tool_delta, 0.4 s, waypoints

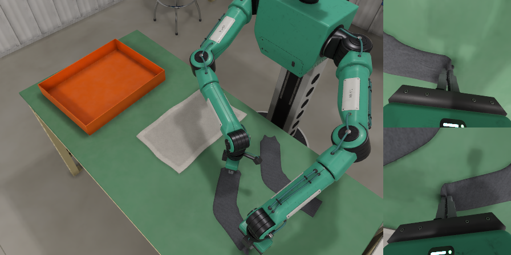R 165 1131 642, 0 100 -1, -30 -1 -95, 3. L 210 1131 340, 0 100 0, 62 0 -79, 5. Base. Camera 1145, 0 79 61, 100 0 0

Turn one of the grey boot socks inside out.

R501500494501500502497 L503502494502500499502 B500500500
